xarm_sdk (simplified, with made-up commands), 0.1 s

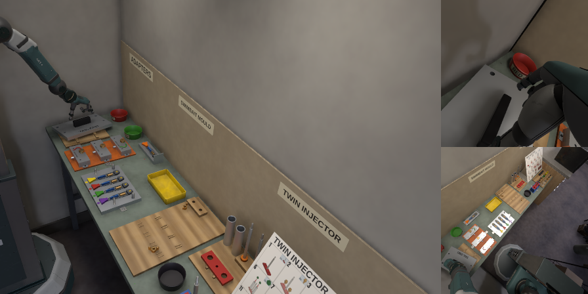R 256 -507 92, 13 2 -99, 16 -99 0, 72, tips 15 -12 123, 15 106 124, 6 44 74. Base. Camera -1395 -82 1069, 63 -53 -57, -57 -81 12
arm.set_servo_cartesian([255.7, -506.5, 91.9, 179.7, -7.6, 9.0])
arm.set_gripper_position(637)
arm.move_thumb(15.0, -12.1, 122.8)
arm.move_index(15.0, 105.7, 123.6)
arm.move_middle(6.4, 44.0, 74.1)
base.move(0.0, 0.0, 0.0)

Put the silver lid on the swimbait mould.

arm.set_servo_cartesian([258.3, -506.5, 91.3, 180.1, -6.1, 11.1])
arm.set_gripper_position(636)
arm.move_thumb(15.1, -12.1, 122.8)
arm.move_index(15.3, 104.9, 123.5)
arm.move_middle(6.4, 44.0, 74.2)
base.move(-0.1, 0.0, 0.0)
